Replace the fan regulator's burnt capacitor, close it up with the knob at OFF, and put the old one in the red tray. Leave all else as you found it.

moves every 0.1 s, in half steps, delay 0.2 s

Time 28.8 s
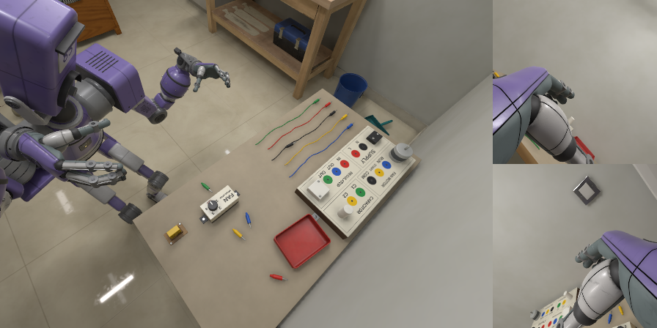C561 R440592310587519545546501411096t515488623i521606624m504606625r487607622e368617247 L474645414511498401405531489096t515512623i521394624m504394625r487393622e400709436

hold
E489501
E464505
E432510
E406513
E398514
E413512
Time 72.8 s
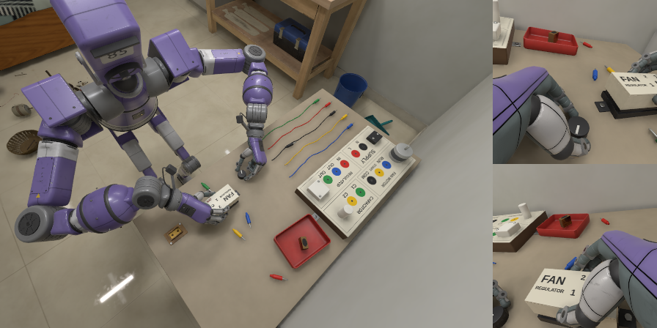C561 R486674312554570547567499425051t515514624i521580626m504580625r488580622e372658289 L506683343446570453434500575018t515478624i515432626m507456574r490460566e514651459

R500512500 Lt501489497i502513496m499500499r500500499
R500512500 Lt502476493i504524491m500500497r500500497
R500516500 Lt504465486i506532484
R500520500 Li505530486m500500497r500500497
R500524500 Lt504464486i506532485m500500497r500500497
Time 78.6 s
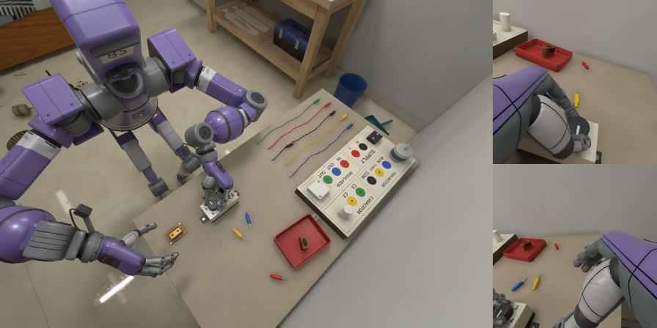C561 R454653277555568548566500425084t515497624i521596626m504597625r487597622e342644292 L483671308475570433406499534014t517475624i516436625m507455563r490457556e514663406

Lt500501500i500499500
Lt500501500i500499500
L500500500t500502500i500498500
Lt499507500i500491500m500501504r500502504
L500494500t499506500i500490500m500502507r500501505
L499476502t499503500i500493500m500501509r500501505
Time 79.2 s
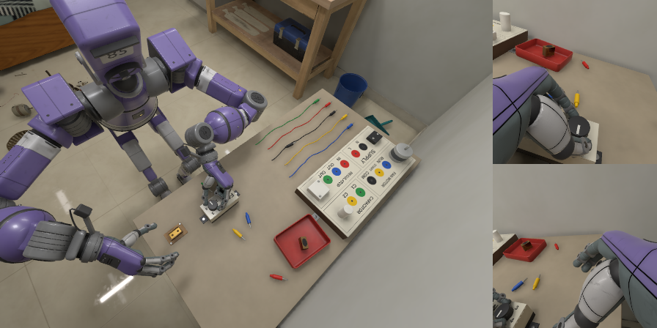C561 R454653277555568548566500425084t515497624i521596626m504597625r487597622e342644292 L483672309475570433406499534019t517478624i515433625m507455563r490457556e514663406

L495460504i500498500r500501506
L480466510t499499500m500499504
L465480516t499499500m500500503r500501504
L468500516e497498488
L480512510e498502496
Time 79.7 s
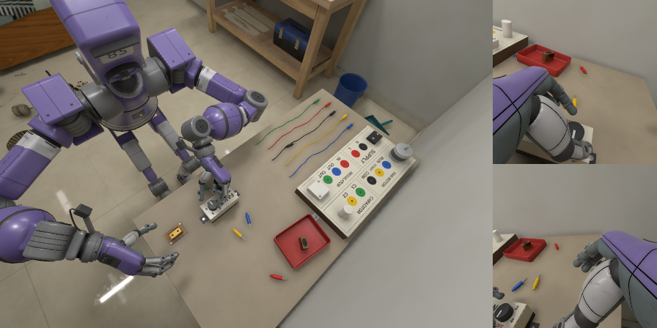C561 R454653277555568548566500425084t515497624i521596626m504597625r487597622e342644292 L480665310475570433406499534027t516483624i515425625m507456573r490459564e514660404

L490518503e499506502
L496520499
L498522499
L498524499
L498528496
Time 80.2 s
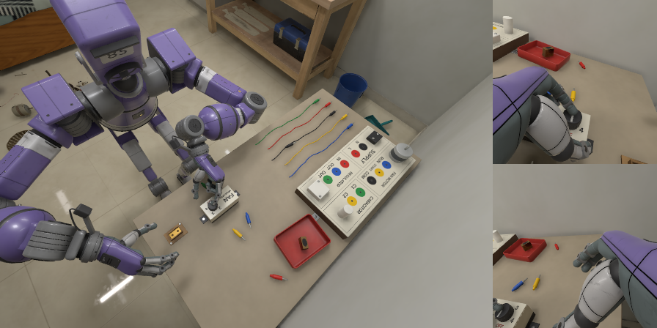C561 R454653277555568548566500425084t515497624i521596626m504597625r487597622e342644292 L476667312476570433406500534026t515482624i516425625m507457574r490460566e513661402

L498532496
Li497499500
Li497498501
L497516498
L498502499i496498501
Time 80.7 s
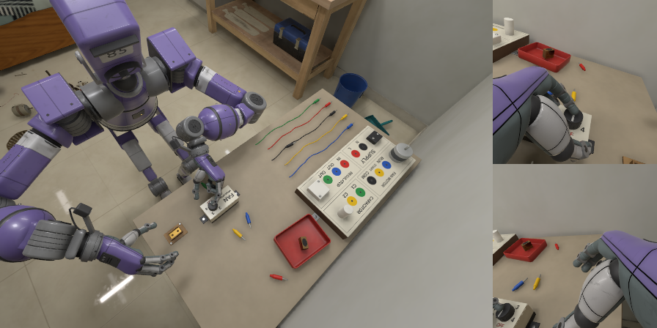C561 R453652277555568548566500425084t515497624i521596626m504597625r487597622e342644292 L476668312477569431406502534025t515482624i518426625m507457574r490460566e513663403

L498484499
L500466500i495498500e504474488
L500452500i498499500
L500456500i501501500
L500474500
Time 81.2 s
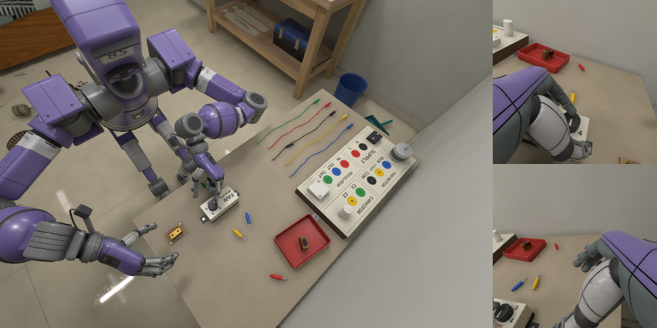C561 R454653277555568548566500425084t515497624i521596626m504597625r487597622e342644292 L476664312475570433406500534027t515482624i513424626m507457574r490460566e514660401

hold
hold
hold
L516496509500508500500t500504500i500495500
L536490522500516500500t500509500i500491500
L558484536499524502500t500508500
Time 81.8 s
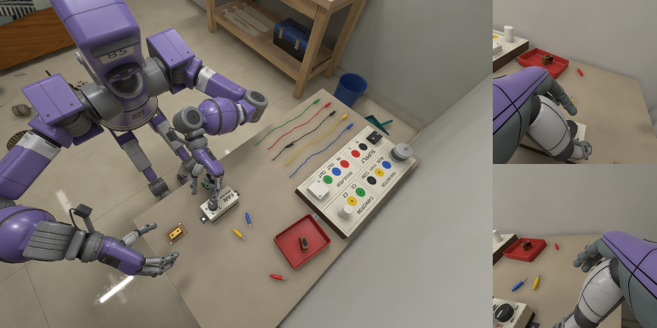C561 R454653277555568548566500425084t515497624i521596626m504597625r487597622e342644292 L476659312475570433406499534026t515482624i515425626m507457574r490460566e514657400

L569478544499530502500e529484622
L576476549497534500500e521476628
L579474551497536500500
L576476549497536500500
L571476545497534500500
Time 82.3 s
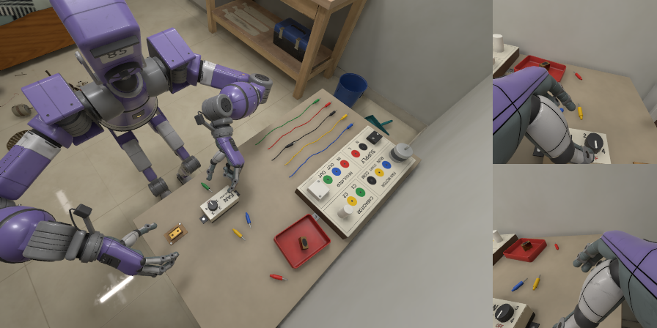C561 R454653277555568548566500425084t515497624i521596626m504597625r487597622e342644292 L490654321460570440416499554039t515490624i515416626m507457574r490460566e520654425

L558480536499526502500
L539488524499518502500
L520494513500510500500
hold
hold
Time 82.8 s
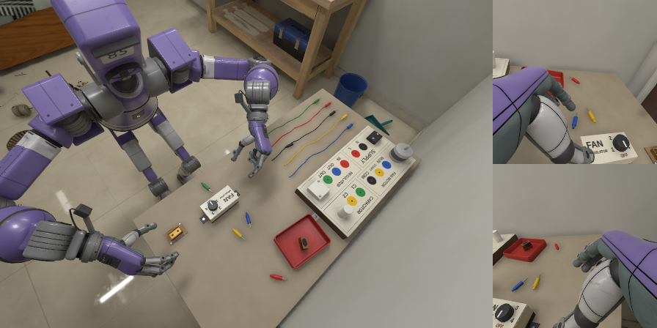C561 R454653277555568548566500425084t515497624i521596626m504597625r487597622e342644292 L506649332446568451433499574039t515490624i515416626m507457574r490460566e520650442

hold
hold
L500500500
hold
hold
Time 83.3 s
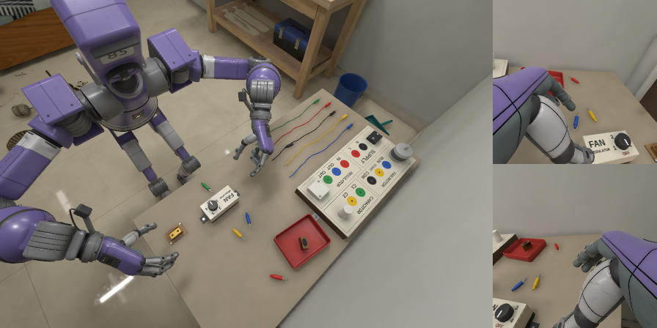C561 R454653277555568548566500425084t515497624i521596626m504597625r487597622e342644292 L507649333445568452434500575039t515490624i515416626m507457574r490460566e520650443

hold
hold
hold
hold
hold
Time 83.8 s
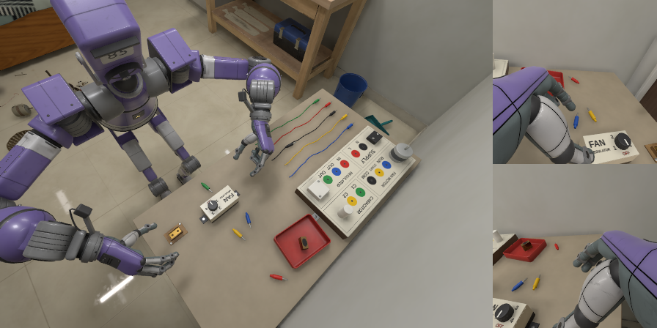C561 R454653277555568548566500425084t515497624i521596626m504597625r487597622e342644292 L507649333445568452434500575039t515490624i515416626m507457574r490460566e520650443

done
